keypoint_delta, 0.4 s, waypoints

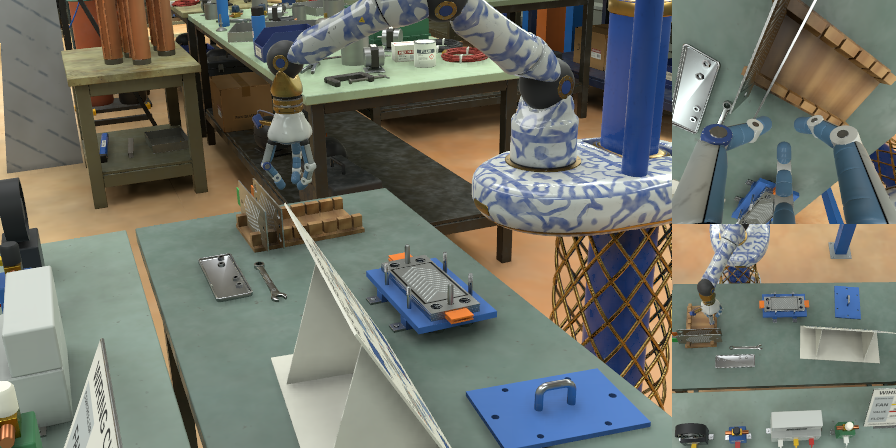R -116 560 1641, -1 100 0, 94 1 34, 29, tips 0 -24 146, 19 11 147, -19 11 147. Base. Camera 703, -2 37 93, 100 5 0

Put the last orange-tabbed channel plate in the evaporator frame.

R446500558505499502489500497t500505498i494496497m506496497 B500500500
